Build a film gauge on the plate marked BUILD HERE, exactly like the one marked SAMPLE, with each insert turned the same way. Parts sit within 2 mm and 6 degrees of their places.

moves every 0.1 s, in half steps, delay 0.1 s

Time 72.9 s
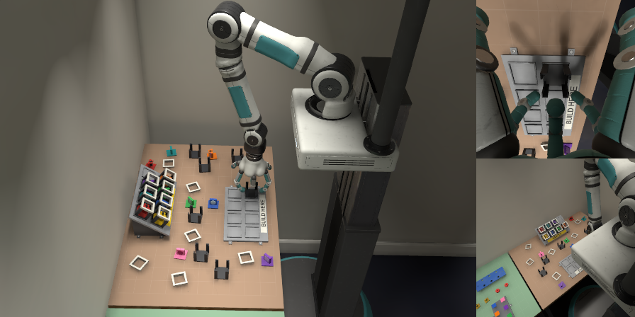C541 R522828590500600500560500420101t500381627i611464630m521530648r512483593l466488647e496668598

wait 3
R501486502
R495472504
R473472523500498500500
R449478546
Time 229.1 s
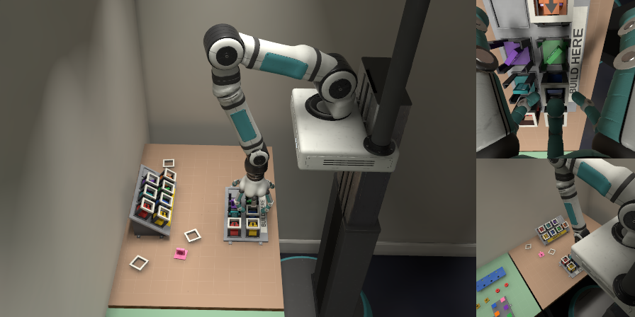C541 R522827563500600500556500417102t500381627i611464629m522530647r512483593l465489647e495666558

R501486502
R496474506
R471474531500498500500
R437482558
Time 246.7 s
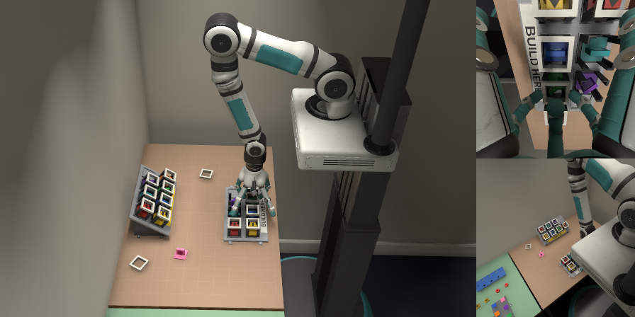C541 R521827575500600501442500581097t500381627i611464629m519523647r512483593l473489647e493667576

hold
Rm505506500l493497500
Rm504505499l494498499
Rm504504499l495497499
Rm504505500l494498500
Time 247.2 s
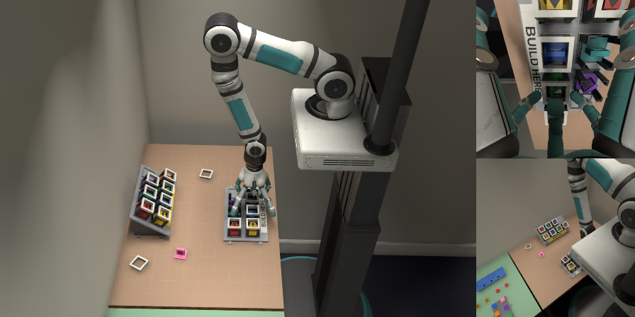C541 R521827575500600501442500581099t500381627i611464629m520526647r512483593l469489647e493667576

Rm501502500l497500500
hold
Rm498500500l500501500
hold
Rm499500500
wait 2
R501486502
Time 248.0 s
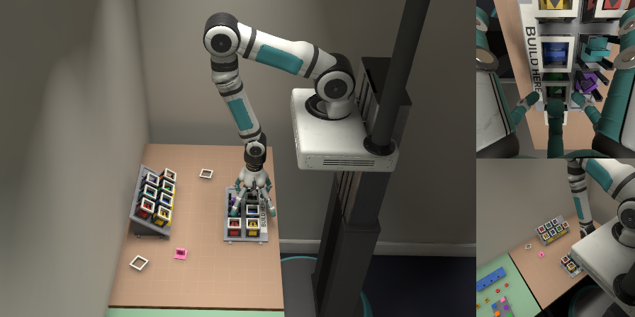C541 R521827575500600501442500581101t500381627i611464629m522530647r512483593l465488647e493667576

R496472497498498501500
R470472479498492501500
R438480456500484500500
R417490440500474500500
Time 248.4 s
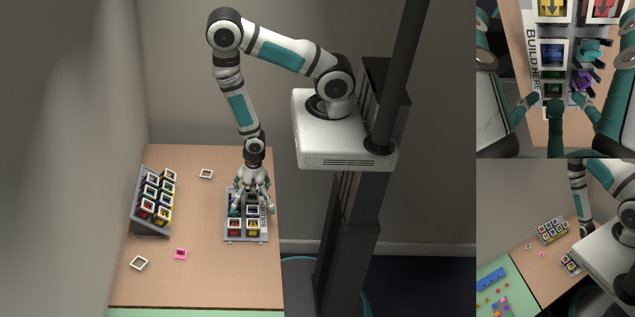C541 R519823573500600500439500580101t500381627i611464629m522530647r512483593l465488647e496661574

R410498434500468500500
R408502435500466500500
R408500435500464500500
R408500435500462500500
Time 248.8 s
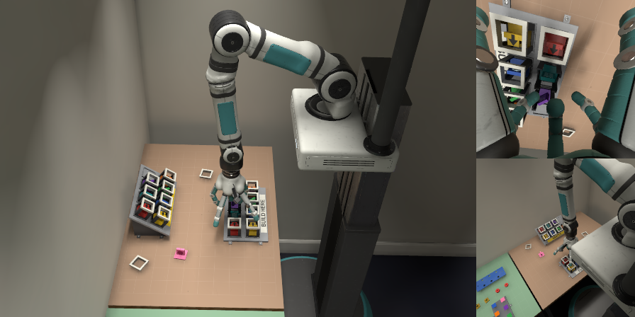C541 R499822559500600500423500564101t500381627i611464629m522530647r512483593l465488647e499657559

R408500435500460500500
R409500437500458500500
R410500434498458501500
R410500434498460501500
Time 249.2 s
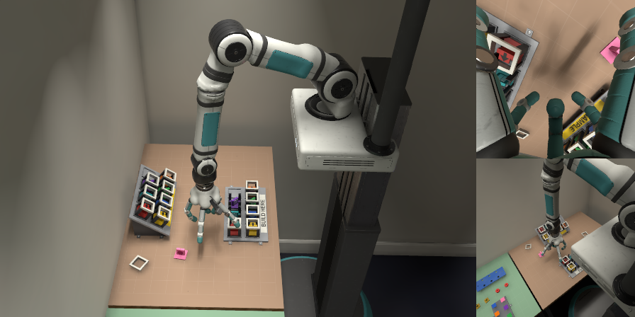C541 R478822544501600501407500537101t500381627i611464629m522530647r512483593l465488647e499660550

R408500435498462501500
R408500435498464501500
R409502437499466503500
R418512443499472503500
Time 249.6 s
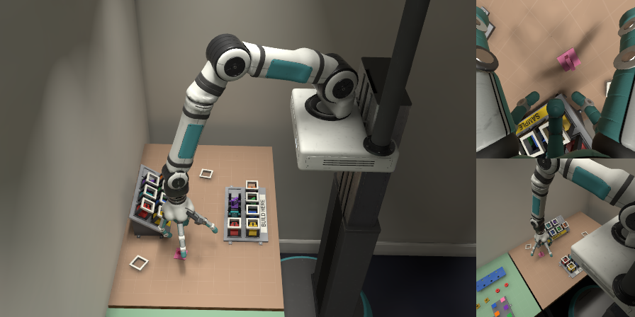C541 R457823529501600500400501508101t500381627i611464629m522530647r512483593l465488647e498668544

R431524451498480501500
R450524464498486501500
R468518478499492503500
R485508492501496502500
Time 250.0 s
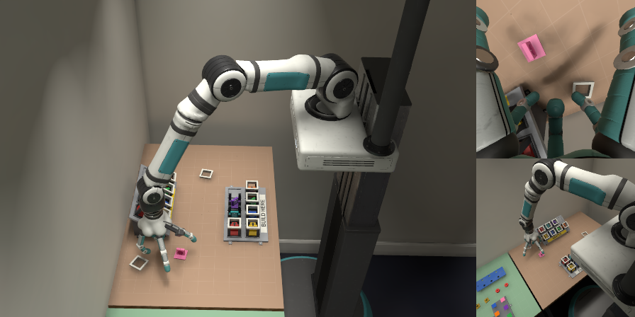C541 R442827518501600500400501492101t500381627i611464629m522530647r512483593l465488647e496681540

R499500498
R503496501498500501500
hold
hold
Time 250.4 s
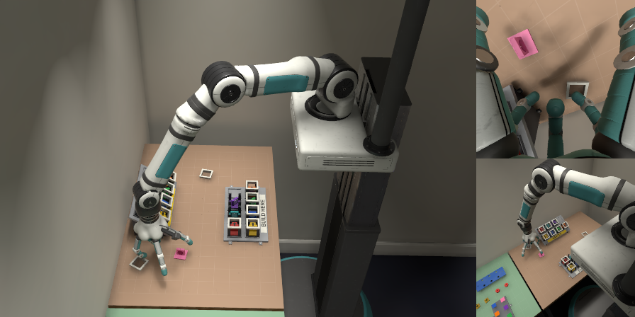C541 R439828516500600501401500489101t500381627i611464629m522530647r512483593l465488647e496684540

R501498502m496495501l506502501
Rl505502501
Rl505502501
Rm497495501l505502501
